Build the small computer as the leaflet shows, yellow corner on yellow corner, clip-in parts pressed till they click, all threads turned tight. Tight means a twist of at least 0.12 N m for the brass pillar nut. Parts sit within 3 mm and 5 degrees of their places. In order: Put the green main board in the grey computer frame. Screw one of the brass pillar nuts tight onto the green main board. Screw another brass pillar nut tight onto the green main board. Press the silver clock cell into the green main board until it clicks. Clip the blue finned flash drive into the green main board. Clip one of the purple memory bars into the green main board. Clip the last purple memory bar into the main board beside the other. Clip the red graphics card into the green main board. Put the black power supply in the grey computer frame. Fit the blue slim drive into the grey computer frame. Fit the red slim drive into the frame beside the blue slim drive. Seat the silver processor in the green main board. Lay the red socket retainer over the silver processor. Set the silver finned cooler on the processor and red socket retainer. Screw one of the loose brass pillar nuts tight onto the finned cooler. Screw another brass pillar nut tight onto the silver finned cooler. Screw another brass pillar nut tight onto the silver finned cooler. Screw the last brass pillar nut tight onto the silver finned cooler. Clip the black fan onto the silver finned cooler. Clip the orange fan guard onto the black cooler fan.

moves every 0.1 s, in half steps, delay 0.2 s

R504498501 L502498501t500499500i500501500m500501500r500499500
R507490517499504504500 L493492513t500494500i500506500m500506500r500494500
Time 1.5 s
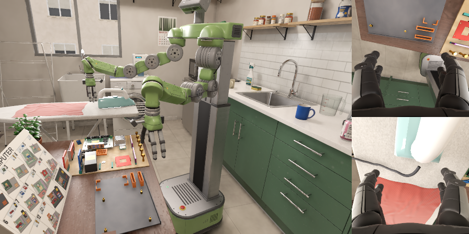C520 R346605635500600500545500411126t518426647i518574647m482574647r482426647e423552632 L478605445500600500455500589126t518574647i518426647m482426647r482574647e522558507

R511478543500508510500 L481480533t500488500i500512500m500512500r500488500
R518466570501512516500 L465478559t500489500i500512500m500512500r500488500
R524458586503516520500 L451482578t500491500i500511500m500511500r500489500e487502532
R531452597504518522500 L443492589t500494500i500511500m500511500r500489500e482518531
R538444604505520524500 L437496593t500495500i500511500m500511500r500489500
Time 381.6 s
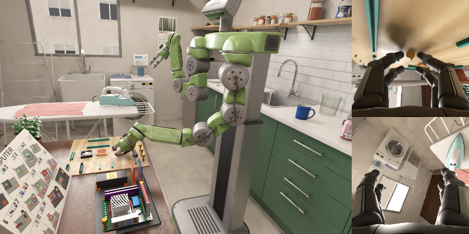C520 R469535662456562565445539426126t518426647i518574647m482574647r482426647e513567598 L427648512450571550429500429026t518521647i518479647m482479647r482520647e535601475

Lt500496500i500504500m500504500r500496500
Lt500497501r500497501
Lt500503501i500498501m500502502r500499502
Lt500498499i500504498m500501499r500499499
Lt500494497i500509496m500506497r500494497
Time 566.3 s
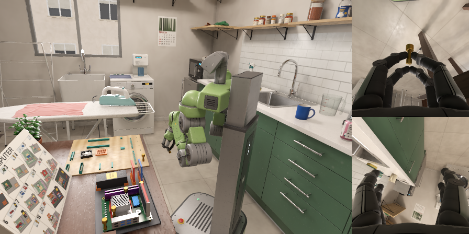C520 R608591688521562576408539494126t518426647i518574647m482574647r482426647e588624615 L492673576480597516438500422004t518507646i518487646m482493646r482504646e522646499

R500462496e500464500 L499462498e500464500
R501464497e500466500 L501464497e500466500
R501464497e500466500 L501464497e500466500
R499464498e500466500 L501466497e500466500
R499462498e500466500 L500464500e500464500
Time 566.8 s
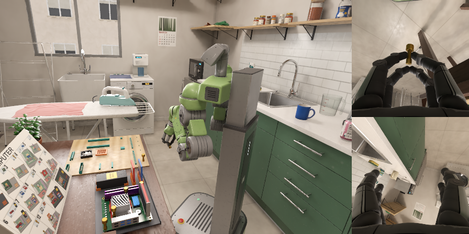C520 R608582688521562576408539494126t518426647i518574647m482574647r482426647e588615615 L492664576480597516438500422004t518507646i518487646m482493646r482504646e522637499

R501462497e500464500 L499464498e500464500
R500464496e500466500 L499466498e500466500
R500470496e501472497 L501472497e501470497
R499478498e499478498 L501478497e501474497
R499484498e501484497 L499484498e501480497
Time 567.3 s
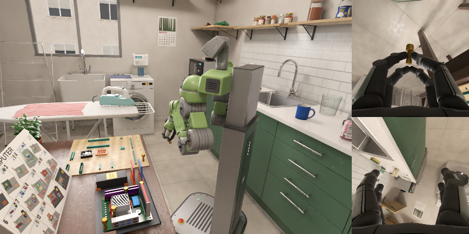C520 R608574688521562576408539494126t518426647i518574647m482574647r482426647e588608615 L492656576480597516438500422004t518507646i518487646m482493646r482504646e522630499

R499490498e500492500 L499490498
hold
hold
hold
R500492496 L499494498
R500482496e500484500 L499484498e500484500
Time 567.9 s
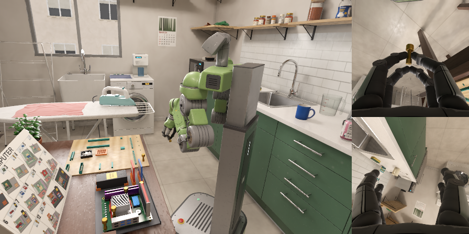C520 R607571688521562576408539494126t518426647i518574647m482574647r482426647e587604615 L492653576480597516438500422004t518507646i518487646m482493646r482504646e522625499

R501468497e500470500 L499470498e500470500
R501454497e500456500 L501454497e500458500
R500444496e501448502 L501446497e499450503
R500444496e501448502 L502446499e499450503
R501450497e500450500 L499450498t500493497i500510496m500511495r500489495e499452503
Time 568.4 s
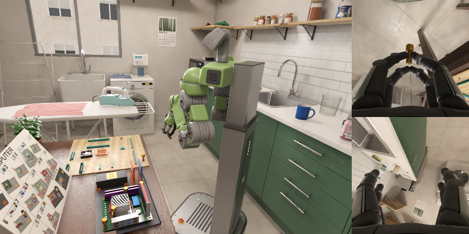C520 R607562688521562576408539494126t518426647i518574647m482574647r482426647e588596615 L492645576480597516438500422004t519507646i518487646m482493646r482504646e522617499

R499454498e499454498 L499454498t500495498i500508497m500508496r500491496e500454500
R499452498e500454500 L499452498t500496499i500506498m500506497r500493497e500452500
R498450496e500452500 L501450497t500497499i500505499m500505498r500494498e500452500
R500450496e500452500 L501450497i500505498e500452500
R501452497e500454500 L501454497t500496498e500454500
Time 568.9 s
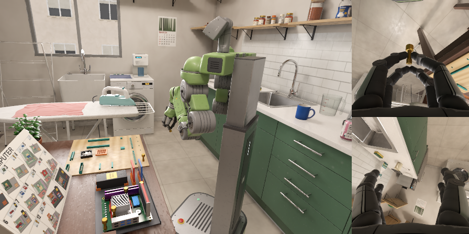C520 R607550688521562576408539494126t518426647i518574647m482574647r482426647e588583615 L492632576480597516438500422005t518508646i518487647m482492646r482504646e522605499

R501454497e500456500 L499456498r500494497e500454500
R501452497e500456500 L499454498e500454500
R500458496e500460500 L499458498e499458498
R500470496e501470497 L501470497e500466496
R498484496e500484496 L500486496e500480496
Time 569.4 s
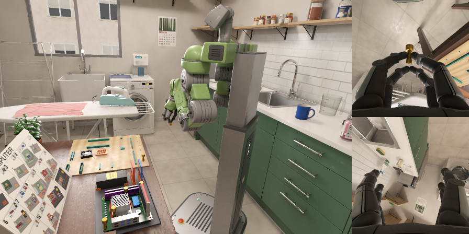C520 R608539688521562576408539494126t518426647i518574647m482574647r482426647e588574615 L492621576480597516438500422005t518508646i518487646m482492646r482504646e522595499

Re500494500 Le499494498
hold
R501498497e502498499 Le500500500
Re500498500
hold
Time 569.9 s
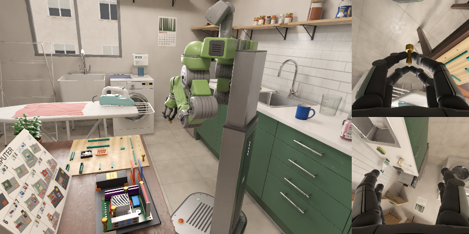C520 R607537688521562576408539494126t518426647i518574647m482574647r482426647e587570615 L492619576480597516438500422005t518508646i518487646m482492646r482504646e522591498

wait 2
B500500504
B500500513
L499498498 B500500524
L499498498 B500500535
B500500545
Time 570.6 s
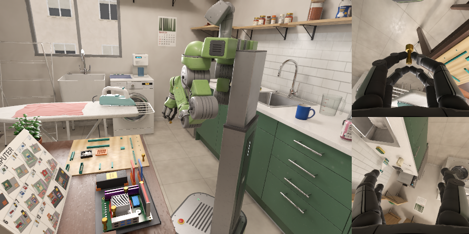C520 R604537689519562576408538492126t518426647i518574647m482574647r482426647e584570616 L491619574479597515440500420005t518508646i518487646m482492646r482504646e523591497

B500500555
B500500564
B500500570
B500500576
B500500580
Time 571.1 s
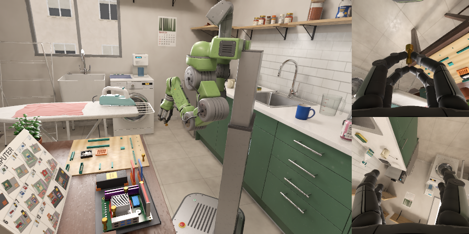C520 R573537693505562578411539475126t518426647i518574647m482574647r482426647e566570617 L483619559477597511456500410005t518508646i518487646m482492646r482504646e530591489

B500500583
B500500583
B500500583
B500500581
B500500577
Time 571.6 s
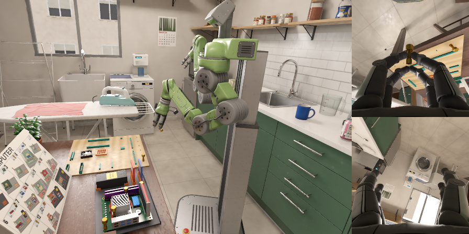C520 R524537687482562576422539450126t518426647i518574647m482574647r482426647e539570613 L477619534475597504483500401005t518508646i518487646m482492646r482504646e542591480

B500500572
B500500565
B500500558
B500500548
R503498499 B500500538
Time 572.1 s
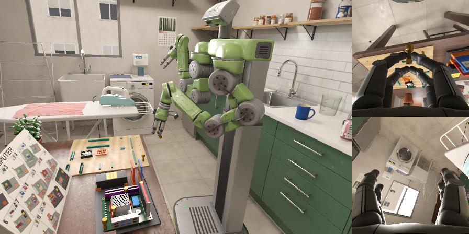C520 R487537673464562570436539433126t518426647i518574647m482574647r482426647e521570605 L477619512474597498507500400005t518508646i518487646m482492646r482504646e552591475

B500500527
B500500516
hold
hold
hold
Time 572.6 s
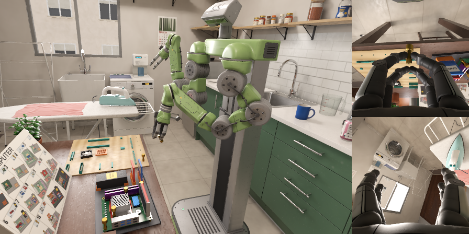C520 R469537661456562565445539426126t518426647i518574647m482574647r482426647e512570599 L480619501475597495520500402005t518508646i518487646m482492646r482504646e558591474

hold
hold
L486486511501502498500e474496512
L466474524500502496500e446492525
L440476538502504492500e417486540
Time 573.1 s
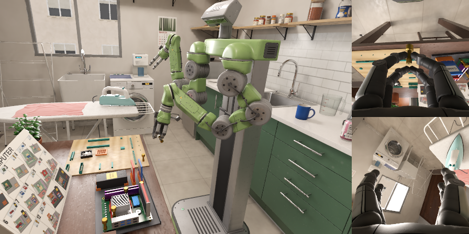C520 R469537661456562565445539426126t518426647i518574647m482574647r482426647e512570599 L479618502475597495519500402005t518508646i518487646m482492646r482504646e557590475

L421488544502506487500e403478545
L406496544502506487500i500507497m500507497r500493497
L399498536503506488500i500508497m500508497r500492497
L397508526503506488500t500494498i500510496m500509496r500491496
L397520515503508488500t500493497i500511496m500511495r500489495
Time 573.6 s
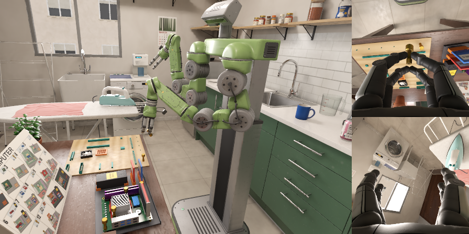C520 R469537662456562565445539426126t518426647i518574647m482574647r482426647e512570599 L461615512485599496516498401005t518508646i518487646m482492646r482504646e537586484

L401536504505508489500t500492497i500512495m500512495r500488494
L405548495504506491500t500492496i500513495m500513494r500487493
L417562489503504493500
L429574486504504495500
L448582484503504499500
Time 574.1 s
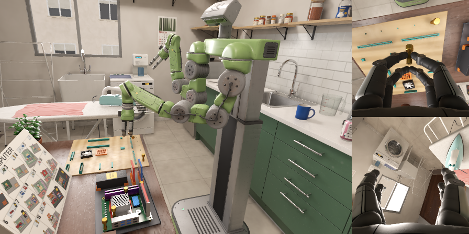C520 R469537661456562565445539426126t518426647i518574647m482574647r482426647e512570599 L433626514499600499510499400004t518507646i518488646m482492646r482504646e506578491

L466580488502502501500
L484570492
L495554496
L502532496
L503512499
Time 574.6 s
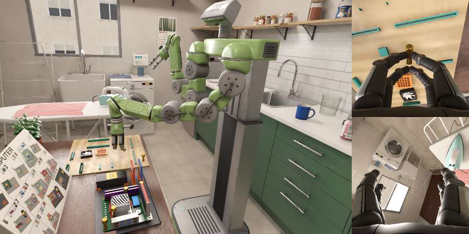C520 R469537661456562565445539426126t518426647i518574647m482574647r482426647e512570599 L425643512501600500508500400004t518507646i518488646m482492646r482503646e499580490

Lt500493497i500511496m500511495r500490495
Lt500496498i500506497m500507497r500494497
Lt500497499i500505498m500505498r500495498
hold
hold
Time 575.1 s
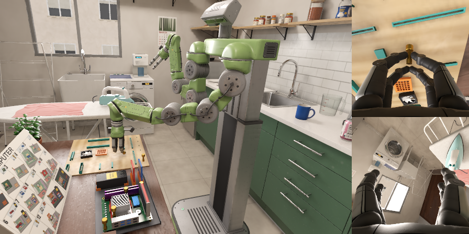C520 R469537661456562565445539426126t518426647i518574647m482574647r482426647e512570599 L425646512500600500508500400005t518508646i518487646m482492646r482504646e499582490

L505496498
hold
L503498499
hold
hold
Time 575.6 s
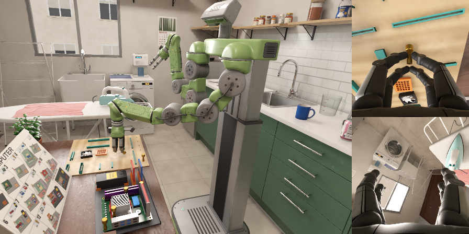C520 R469537661456562565445539426126t518426647i518574647m482574647r482426647e512570599 L425646512500600500508500400005t518508646i518487646m482492646r482504647e500582490

L501504498500502500500
L499510497
L499510497
L496506498500500500500
L496506498t500495498i500507498m500507497r500493497
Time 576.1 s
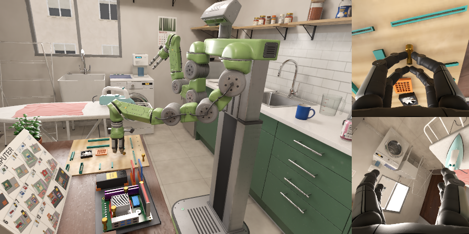C520 R469537661456562565445539426126t518426647i518574647m482574647r482426647e512570599 L424647512500600500507500400005t518508646i518487646m482492646r482504647e499582490

L496506498t500494498i500508498m500508497r500491496
L496506498t500493497i500509497m500510496r500490495
L496508498i500511496m500511495r500489494
L496508498t500492496i500512495m500512494r500488494
L496508498i500513495m500513494r500487494
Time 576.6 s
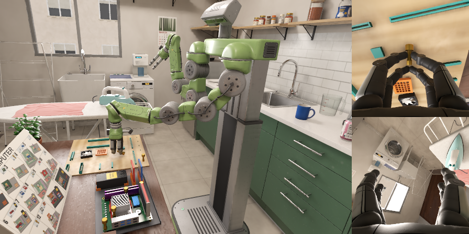C520 R469537661456562565445539426126t518426647i518574647m482574647r482426647e512570599 L422649511500600500507500400004t518507646i518487646m482492646r482504646e497581491

L498508499t500492496
L499506497
L499504497
L501502498
hold
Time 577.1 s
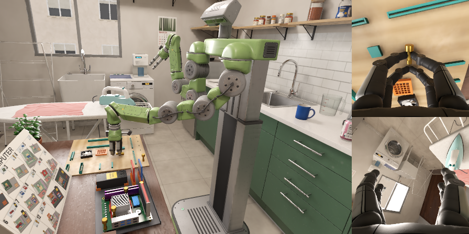C520 R469537661456562565445539426126t518426647i518574647m482574647r482426647e512570599 L421651511500600500507500400004t518507646i518488646m482493646r482504646e495580491

hold
hold
Lt500496498i500506498m500506497r500493497
Lt500500501i500501500m500501500r500499500
Lt500501500i500499500m500499500r500501500
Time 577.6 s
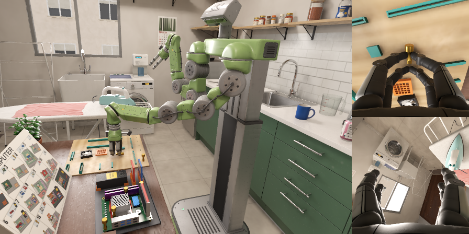C520 R469537661456562565445539426126t518426647i518574647m482574647r482426647e512570599 L421651511500600500507500400004t518507646i518488646m482493646r482504646e495580491

Lt500502500i500498500m500499500r500502500
Lt500502499i500498499m500498499r500502499
Lt500503500i500497500m500498500r500503500
Lt500508500i500492500m500492500r500514500
Lt500510501i500491501m500490501r500517501
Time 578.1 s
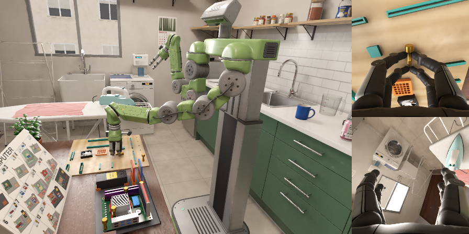C520 R469537661456562565445539426126t518426647i518574647m482574647r482426647e512570599 L421651511500600500507500400009t518510646i518485646m482490646r482506646e495580491

Li500494500m500491500r500514500
Lr500507500
Lt500502500m500497500
Lt500502500
Li500502500
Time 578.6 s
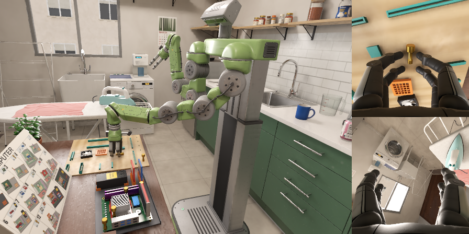C520 R469537661456562565445539426126t518426647i518574647m482574647r482426647e512570599 L421651511500600500507500400026t518519647i518477646m482480646r482521646e495580491

Lt500502500
Lt500502500
Lt500501500
L503496499
L503490499t500499500
L503486499
L503484499
L504486500498500508500
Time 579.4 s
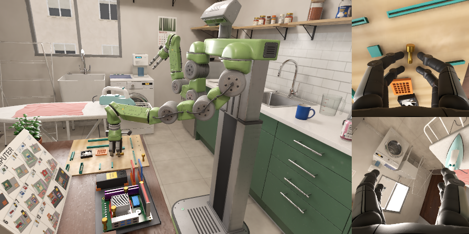C520 R469537661456562565445539426126t518426647i518574647m482574647r482426647e512570599 L421650511500600500507500400026t518521647i518479646m482480646r482521646e496580491

L509490500499500521500
L515494501498500532500
L518492500498500537500
L518492500495500538500
L517494501496500536500
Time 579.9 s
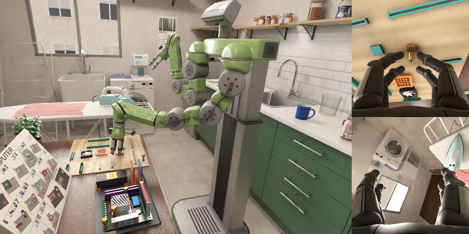C520 R469537661456562565445539426126t518426647i518574647m482574647r482426647e512570599 L423647511481598499507500400026t518521647i518479646m482480646r482521646e508591489

L515496501498500537500r500499500
L514496502497500539500
L517496501497500539500
L517494501497500539500
L516496499498500537500
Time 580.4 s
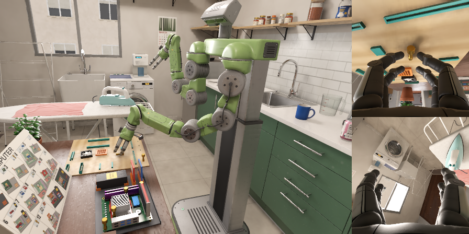C520 R469537661456562565445539426126t518426647i518574647m482574647r482426647e512570599 L426646512450587496507500400026t518521647i518479646m482479646r482521646e528604486

L515498501498500537500
L511498501497500530500
L506498501499500517500
L503498499
hold
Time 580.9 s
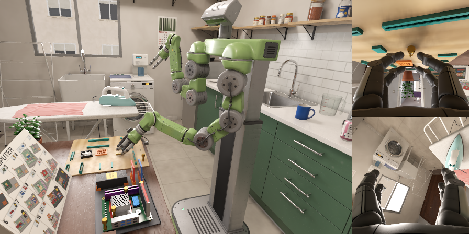C520 R469537661456562565445539426126t518426647i518574647m482574647r482426647e512570599 L428644512430571495507500400026t518521647i518479646m482479646r482521646e541611482

hold
L502506496
L502512496500498500500
L502516496
L501514498
hold
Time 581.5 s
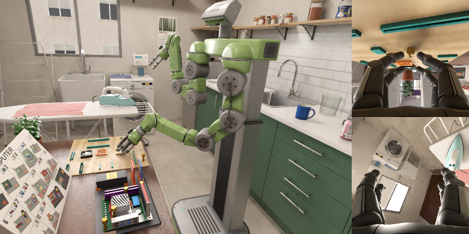C520 R469537661456562565445539426126t518426647i518574647m482574647r482426647e512570599 L428646512430571494508500400026t518521647i518479646m482479646r482521646e541611482

hold
hold
Lt500495500i500505500m500505500r500495500
Lt500490500i500510500m500510500r500490500
Lt500497499i500504499m500504499r500497499
Lt500495498i500508497m500508497r500493497
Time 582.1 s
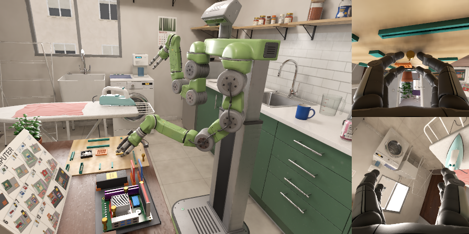C520 R469537661456562565445539426126t518426647i518574647m482574647r482426647e512570599 L428648512430571494508500400022t518519647i518481646m482481646r482519646e541611482

Li500506498m500504498r500496498
Lt500495499m500504499r500495499
hold
hold
hold
